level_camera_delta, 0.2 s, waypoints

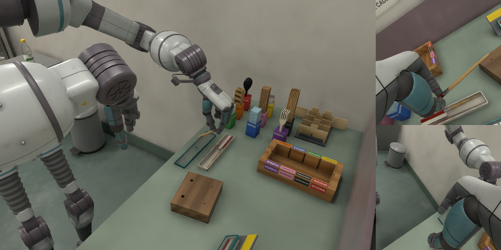R -159 436 569, 0 100 0, 5 0 100, 31, tips 21 23 153, 21 94 155, 9 54 93. L 99 581 791, 1 100 -5, -86 4 51, 0, tips 22 -45 153, 24 -69 155, 9 -56 78. Camera 706, 0 58 81, 100 0 0

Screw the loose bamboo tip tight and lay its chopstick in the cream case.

R500499500500500500499t500500500i500500500m500500499 L510523521511502496500t502488496i502512496m500500500
